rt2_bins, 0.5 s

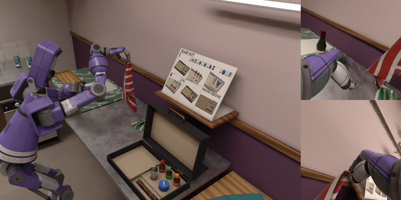R 670 -69 489, 60 -23 -77, 72 -28 64, 0, tips 14 37 125, 19 50 125, 4 50 126, -12 47 122. L 523 62 204, 61 -54 -58, -67 -74 -1, 50, tips 15 -14 125, 21 -79 125, 4 -80 125, -13 -80 122. Base. Camera -170 -1491 1077, 51 71 -48, 81 -59 0

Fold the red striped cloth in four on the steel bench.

0 126 117 123 128 128 70 255 128 128 128 128 128 128 128 128 128 128 128 128 123 95 128 131 92 139 90 128 130 128 128 126 128 128 126 128 128 126 128 128 128 128
